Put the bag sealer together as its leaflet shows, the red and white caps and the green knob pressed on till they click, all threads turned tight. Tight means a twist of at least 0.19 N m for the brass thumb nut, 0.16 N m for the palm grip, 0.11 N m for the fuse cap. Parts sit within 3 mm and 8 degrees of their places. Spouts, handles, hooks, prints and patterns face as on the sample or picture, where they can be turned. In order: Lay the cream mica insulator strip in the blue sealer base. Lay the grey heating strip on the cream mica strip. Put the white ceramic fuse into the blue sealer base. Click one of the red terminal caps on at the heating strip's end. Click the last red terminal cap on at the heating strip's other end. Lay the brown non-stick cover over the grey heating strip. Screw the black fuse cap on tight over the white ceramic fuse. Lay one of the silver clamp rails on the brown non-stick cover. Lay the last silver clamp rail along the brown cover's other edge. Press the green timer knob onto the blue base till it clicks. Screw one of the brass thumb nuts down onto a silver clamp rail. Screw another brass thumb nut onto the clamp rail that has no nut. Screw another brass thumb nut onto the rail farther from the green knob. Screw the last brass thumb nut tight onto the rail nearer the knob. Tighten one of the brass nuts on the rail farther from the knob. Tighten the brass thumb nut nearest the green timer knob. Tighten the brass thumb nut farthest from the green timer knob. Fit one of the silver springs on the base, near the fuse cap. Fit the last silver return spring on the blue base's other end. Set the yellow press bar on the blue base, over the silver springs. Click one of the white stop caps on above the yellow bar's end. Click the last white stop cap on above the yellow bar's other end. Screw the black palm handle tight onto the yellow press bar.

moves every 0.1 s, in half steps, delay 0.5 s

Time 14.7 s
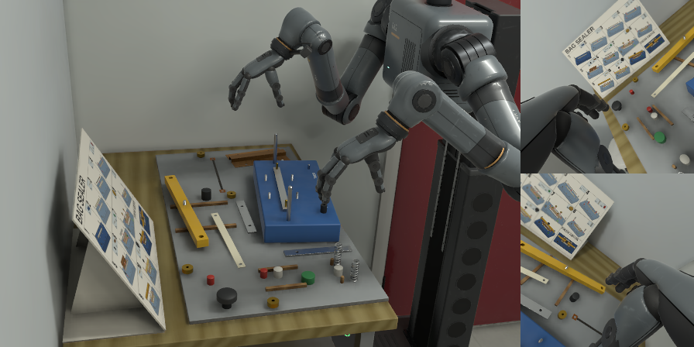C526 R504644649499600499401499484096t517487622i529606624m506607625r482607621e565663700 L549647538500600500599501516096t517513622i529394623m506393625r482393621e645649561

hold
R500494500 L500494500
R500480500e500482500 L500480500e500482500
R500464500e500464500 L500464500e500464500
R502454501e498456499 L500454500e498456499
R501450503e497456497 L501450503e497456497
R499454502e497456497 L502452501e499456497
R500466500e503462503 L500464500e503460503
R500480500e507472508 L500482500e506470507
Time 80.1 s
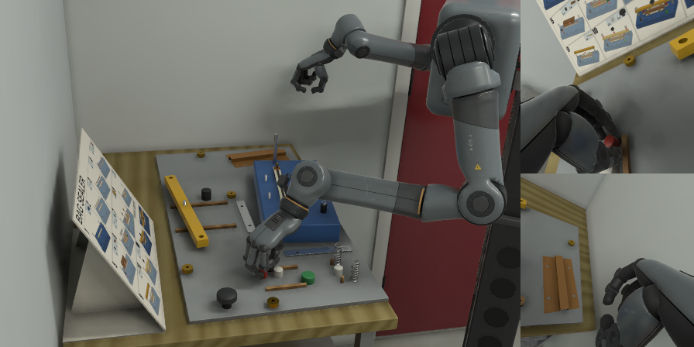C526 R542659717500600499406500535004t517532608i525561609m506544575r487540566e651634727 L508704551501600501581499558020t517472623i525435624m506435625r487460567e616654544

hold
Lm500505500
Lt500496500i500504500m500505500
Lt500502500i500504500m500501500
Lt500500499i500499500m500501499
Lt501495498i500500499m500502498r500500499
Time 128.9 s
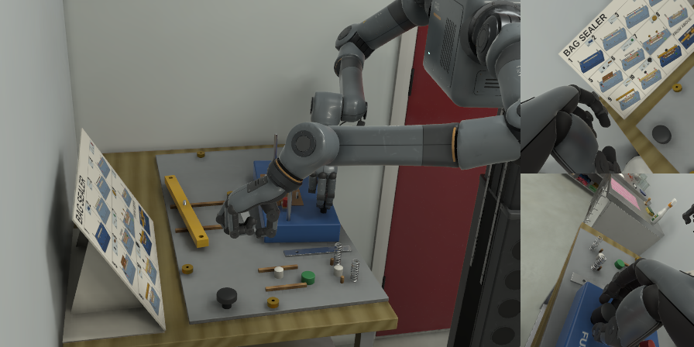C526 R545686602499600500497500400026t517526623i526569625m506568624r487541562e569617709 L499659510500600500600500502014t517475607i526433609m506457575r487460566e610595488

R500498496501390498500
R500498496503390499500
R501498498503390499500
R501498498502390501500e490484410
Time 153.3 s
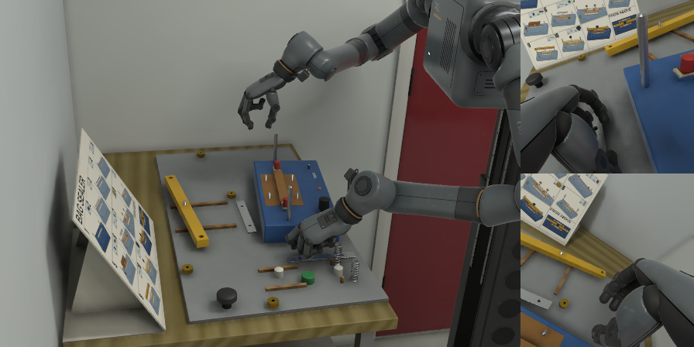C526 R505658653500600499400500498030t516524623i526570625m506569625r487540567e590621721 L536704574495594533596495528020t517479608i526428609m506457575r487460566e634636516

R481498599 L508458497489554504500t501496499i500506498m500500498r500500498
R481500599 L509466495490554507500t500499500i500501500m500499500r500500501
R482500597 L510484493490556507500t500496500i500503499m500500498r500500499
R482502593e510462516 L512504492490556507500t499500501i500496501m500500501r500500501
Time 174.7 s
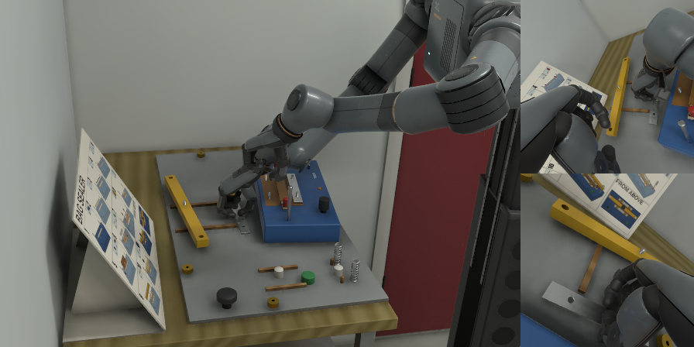C526 R492707614508600501400508496000t517539607i525557608m506544575r487540567e578640676 L507659573500600500583500444012t517474607i526434609m506456575r487460566e584584494

Rt501504498m500500497r500500497
Ri500496498m500500497r500500497
Ri500497499m500500497r500500497
Rm500500497r500500497
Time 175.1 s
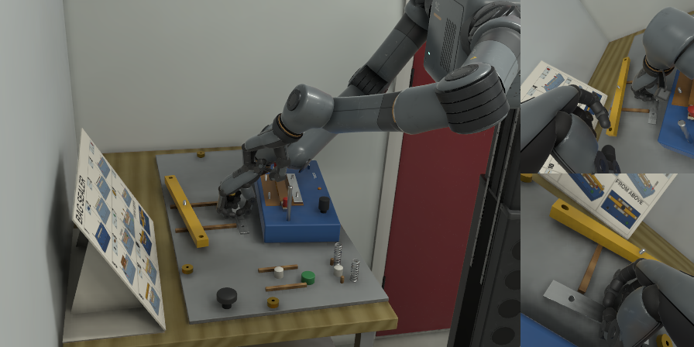C526 R492707615508600501400508496000t517541607i525557608m506544575r487540567e578640676 L507659573500600500583500444012t517474607i526434609m506456575r487460566e584584494

Rt501503499i500497499m500500497r500500497
R500498500m500500497
R500486500t500500501i500500501m500500497r500501497
R501472503r500501499
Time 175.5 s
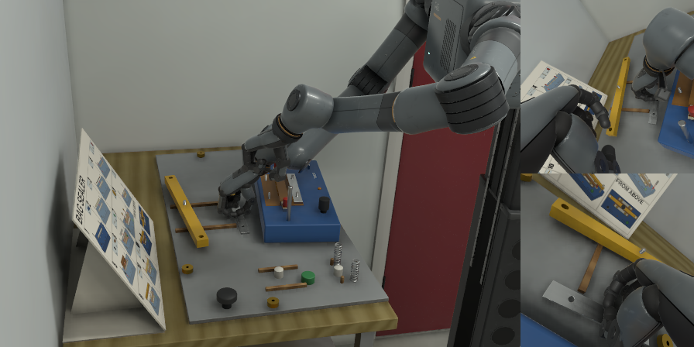C526 R492708615508600501400508496000t518543606i525553607m506544571r487540563e578640676 L507659573500600500583500444012t517474607i526434609m506456575r487460566e584584494

R503450503m500501500r500501500
R510430507500502500500i500499499m500500501r500500502
R529428522500508500500t500502499m500500502e516502538
R550438540501512498500r500500502
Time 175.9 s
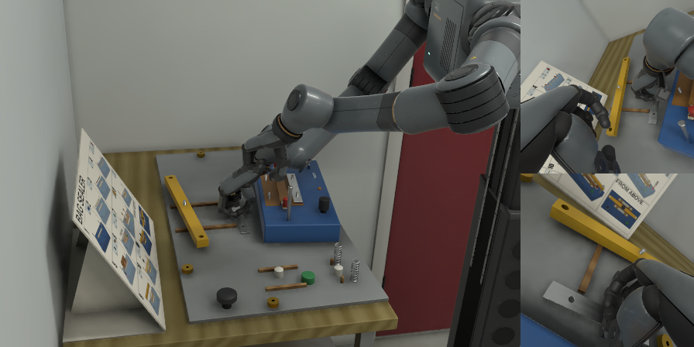C526 R492707614508600501400508496000t518543606i525553607m506544567r487540559e578640676 L507659573500600500583500444012t517474607i526434609m506456575r487460566e584584494

R563456550501514498500
R567472555500514500500m500500501
R556490545500512500500
R540504529501508498500
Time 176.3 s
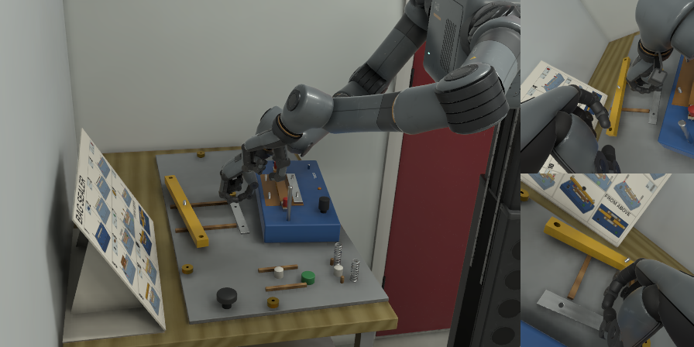C526 R495693617508600501400508498000t517542607i525554608m506544567r487541560e580640682 L507659572500600500583500444012t517474607i526434609m506456575r487460566e584584494

R518508515
R505504504
hold
hold
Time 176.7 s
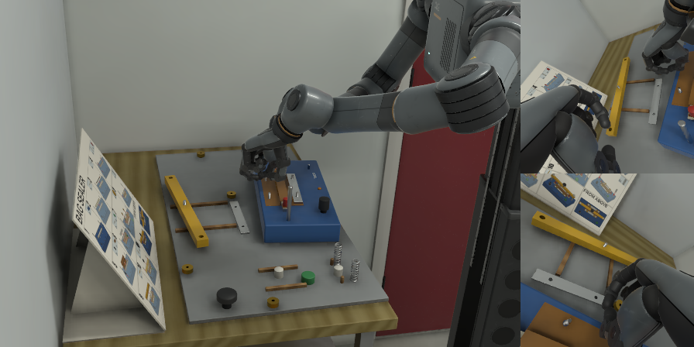C526 R507686627508600500401508507000t517542607i525554608m506544568r487541561e589642690 L507659573500600500583500444012t517474607i526434609m506456575r487460566e584584494

R501486503t501501500i500499500 L498506514500492500500t500501500i500499500
R500470509t500496500i500503500m500500502r500499502 L493514530498482499500
R501454531499498502500t500488502i501510501m500500504r500499504e502488529 L483528552497470497500
R502446554t500483501i501514501m500500506r500499505 L476540568497462497500
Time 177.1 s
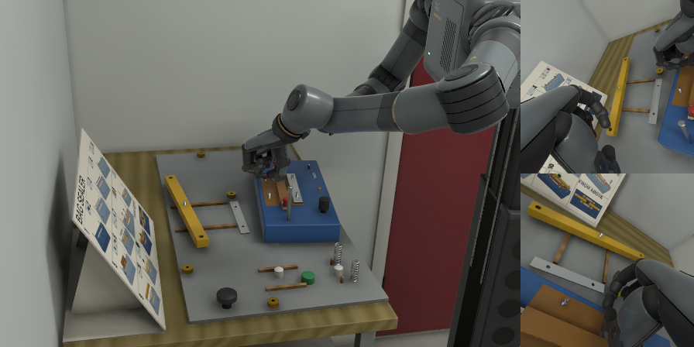C526 R511687629508600500401508509000t517542607i525554608m506544569r487541561e594643694 L507659573500600500583500444012t517474607i526434609m506456575r487460566e584584494

R503446572499496502500t500485501i501512501 L472546582499456497500e439576571
R504452583501494503500r500500502 L473548584499452497500
R504456588500494504500t500496500 L475552583497450497500
R505460590500496504500 L476558581497452497500
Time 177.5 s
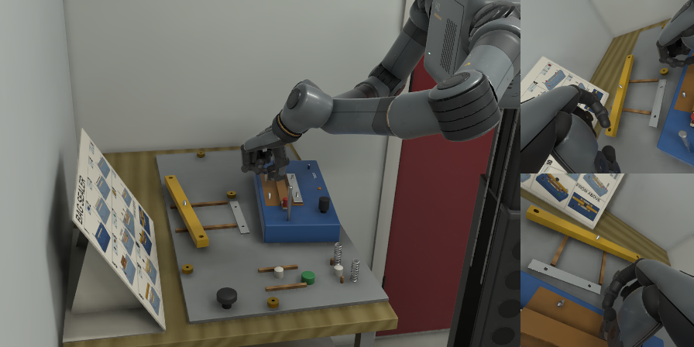C526 R511683631508600500401508509000t517541607i525555608m506544570r487541562e594642694 L506661577500600499588499452013t517474607i526434609m506456575r487460566e582588495

R505464590501496503500 L476562577499454497500
R504468592499496502500e542458558 L476568573499454497500
R505472595498496504500 L479576565499456497500
R505476595500494504500 L481578555501462498500e491532606
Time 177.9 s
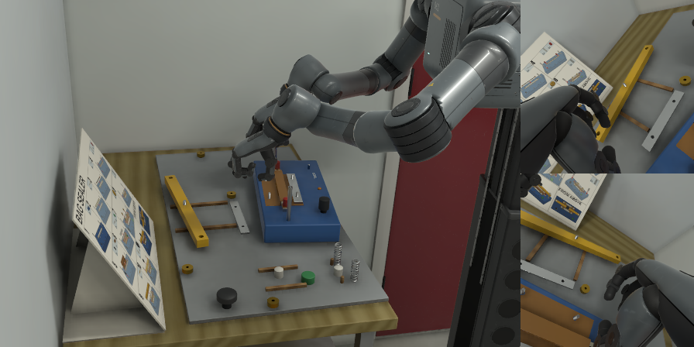C526 R512671647506600500400506506016t517524608i526569609m506544575r487540566e598638706 L500672594505600499599495485013t517475607i526433609m506456575r487460566e569604510

R505478595501494503500 L491568535500474500500
R505480590501496503500 L495552515500484500500
R504488572499498502500 L498530504
R503496552499498502500
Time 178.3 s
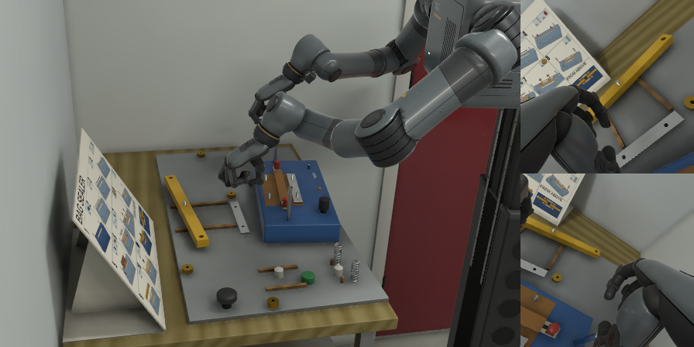C526 R513663667503600499400503503016t517524608i526569609m506544575r487540566e607630719 L495686611508600501598492520013t517475607i526433609m506456575r487460566e562618535

R501500527
hold
L500502500
R500500500
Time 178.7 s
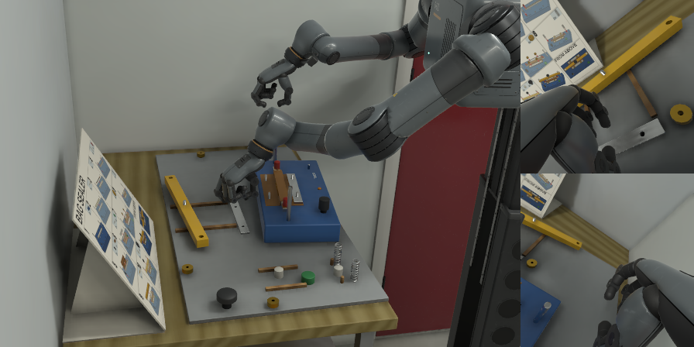C526 R514659690500600499400500499016t517524608i526569609m506544575r487540566e620619729 L493699618509600502592490537013t517475607i526433609m506456575r487460566e562624553

L500502500
L500514500
L500528500
L500532500
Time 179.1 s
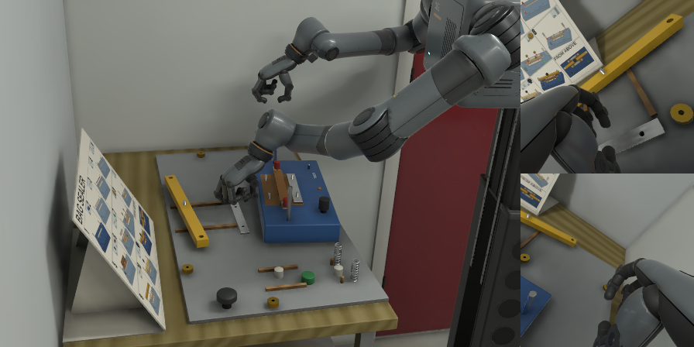C526 R514659693500600499400500498016t517524608i526569609m506544575r487540566e622618730 L493700617509600502592491537013t517475607i526433609m506456575r487460566e562624553

L500528500
L500520500
L501512498499500502500
hold
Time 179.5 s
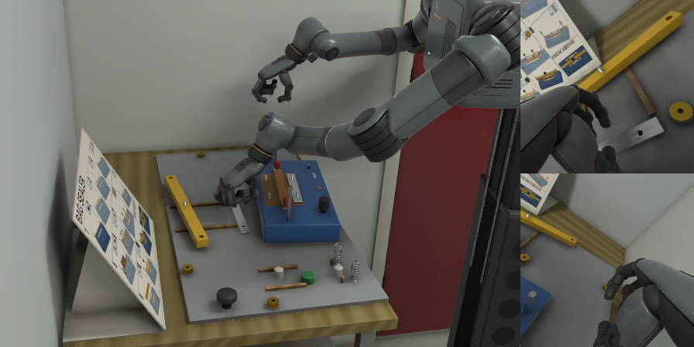C526 R514659693500600499400500498016t517524608i526569609m506544575r487540566e622618730 L493702617509600502592491537013t517475607i526433609m506456575r487460566e562624554

hold
L500500500
hold
Lt501498500i500502500
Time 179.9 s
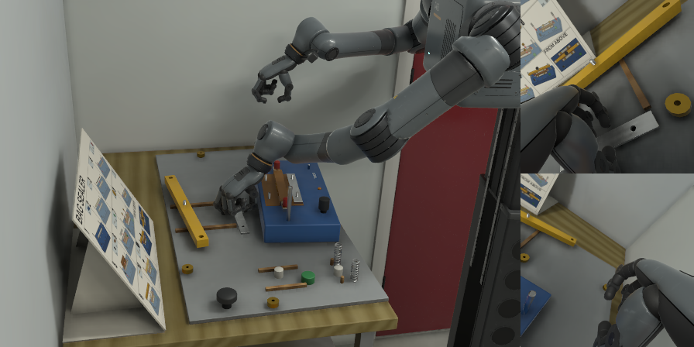C526 R514659693500600499400500498016t517524608i526569609m506544575r487540566e622618730 L493707617509600502592491537013t517475607i526433609m506456575r487460566e563626557

Lt501495500i500505500
hold
Li500505500
Li500505500
Lt500502500i500501500
Lt500499499i500503498m500500498r500500499
Lt501495498i500504497m500500497r500500497
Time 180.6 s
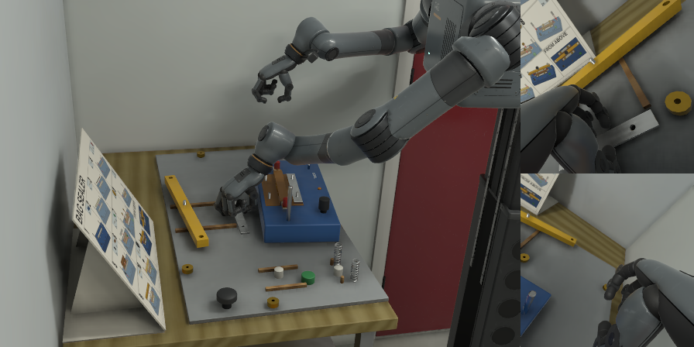C526 R514659693500600499400500498016t517524608i526569609m506544575r487540566e622618730 L493708617509600502592491537011t517473607i526435609m506456575r487460566e564626557

hold
Lt500495498i499505498m500500497r500500497
Lt500496499m500500497r500500497
Li500503500m500500497r500500497
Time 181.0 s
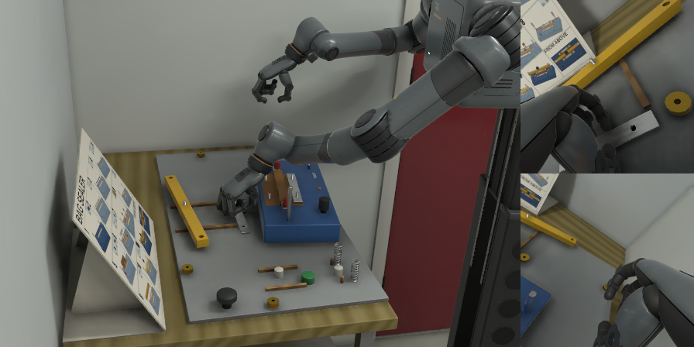C526 R514659693500600499400500498016t517524608i526569609m506544575r487540566e622618730 L493708617509600502592491537008t518472608i525439609m506456574r487460566e564626557

Lt499499502i500501503m500500505r500500504
Lt499498502i500501503
Lt499497502i500502502m500500505
Lt500496501i500503501
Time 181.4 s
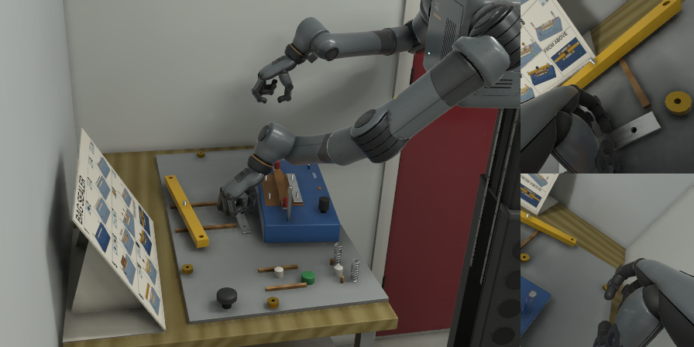C526 R514659693500600499400500498016t517524608i526569609m506544575r487540566e622618730 L493708617509600502592491537000t518467606i525444606m506456571r487460563e564626557

L500500500t500496500
Lt500496500
Lt500499499
Lt501497498i500503498m500500498r500500499
